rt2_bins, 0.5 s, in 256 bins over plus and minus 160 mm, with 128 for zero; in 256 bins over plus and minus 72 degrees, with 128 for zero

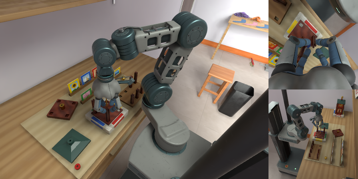R 339 104 162, 0 0 -100, -6 100 0, 31, tips 0 -25 158, 24 0 157, 0 25 158, -25 0 157. Base. Camera 31 381 655, 40 -61 -68, -80 -60 8

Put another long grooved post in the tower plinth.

0 97 98 157 128 128 128 206 128 128 128 128 128 128 128 128 128 128 128 128 128 128 128
